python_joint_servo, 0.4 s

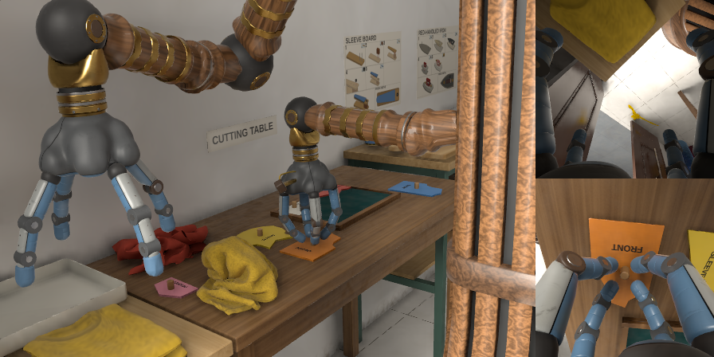R joints 52 -22 -54 107 -17 -97 39, 420 -97 34, -5 1 -100, 76 -64 -4, 32, tips 0 -26 179, 25 0 179, 0 26 178, -26 0 179. L joints -28 50 111 133 -47 -104 -17, 303 517 241, 0 0 -100, 0 -100 0, 195, tips 0 110 179, 110 0 179, 0 -110 179, -110 0 179. Torso joints 524. Base. Camera -352 898 514, 65 -72 -26, -75 -66 -6
right.servo_j([0.906, -0.384, -0.951, 1.873, -0.305, -1.688, 0.686])
right.gripper.move(0.032)
right.move_thumb(0.000, -0.026, 0.179)
right.move_index(0.025, 0.000, 0.179)
right.move_middle(0.000, 0.026, 0.178)
right.move_ring(-0.026, 0.000, 0.179)
left.servo_j([-0.492, 0.874, 1.938, 2.325, -0.828, -1.811, -0.303])
left.gripper.move(0.195)
left.move_thumb(0.000, 0.110, 0.179)
left.move_index(0.110, 0.000, 0.179)
left.move_middle(0.000, -0.110, 0.179)
left.move_ring(-0.110, 0.000, 0.179)
torso.move(0.524)
base.move(0.000, 0.000, 0.000)

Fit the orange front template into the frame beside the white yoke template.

right.servo_j([0.904, -0.384, -0.943, 1.859, -0.302, -1.670, 0.685])
right.gripper.move(0.030)
right.move_thumb(0.000, -0.024, 0.179)
right.move_index(0.023, 0.000, 0.179)
right.move_middle(0.000, 0.024, 0.178)
right.move_ring(-0.023, 0.000, 0.179)
